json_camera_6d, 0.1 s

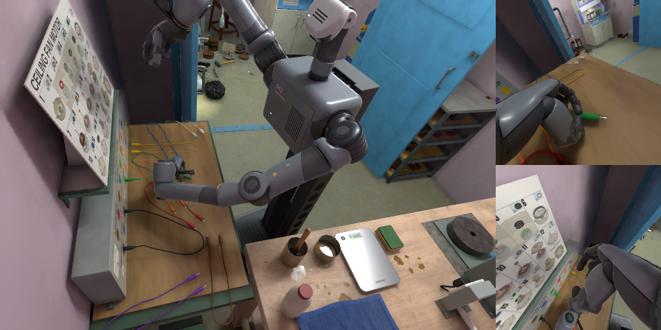R -270 -279 755, -47 82 32, -42 -53 74, 18, tips 18 22 108, 26 71 109, 6 44 75, -13 40 67. L -279 41 1161, 5 56 83, 16 81 -56, 0, tips 16 -34 107, 24 -49 108, 6 -44 72, -13 -40 64. Base. Camera 951, 16 -66 -74
{"right": {"position": [-0.270, -0.279, 0.755], "rotation": [-0.777, -0.216, -0.591, -0.416, -0.528, 0.740], "gripper": 0.018, "thumb": [0.018, 0.022, 0.108], "index": [0.026, 0.071, 0.109], "middle": [0.006, 0.044, 0.075], "ring": [-0.013, 0.040, 0.067]}, "left": {"position": [-0.279, 0.041, 1.161], "rotation": [0.986, -0.162, 0.047, 0.160, 0.812, -0.561], "gripper": 0.000, "thumb": [0.016, -0.034, 0.107], "index": [0.024, -0.049, 0.108], "middle": [0.006, -0.044, 0.072], "ring": [-0.013, -0.040, 0.064]}, "base": [0.000, 0.000, 0.000]}

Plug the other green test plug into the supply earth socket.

{"right": {"position": [-0.269, -0.279, 0.755], "rotation": [-0.777, -0.216, -0.591, -0.416, -0.529, 0.740], "gripper": 0.019, "thumb": [0.018, 0.023, 0.108], "index": [0.026, 0.071, 0.109], "middle": [0.006, 0.044, 0.075], "ring": [-0.013, 0.041, 0.067]}, "left": {"position": [-0.277, 0.033, 1.151], "rotation": [0.986, -0.161, 0.046, 0.159, 0.813, -0.560], "gripper": 0.000, "thumb": [0.018, -0.038, 0.106], "index": [0.024, -0.045, 0.106], "middle": [0.006, -0.044, 0.069], "ring": [-0.013, -0.040, 0.061]}, "base": [0.000, 0.000, 0.000]}
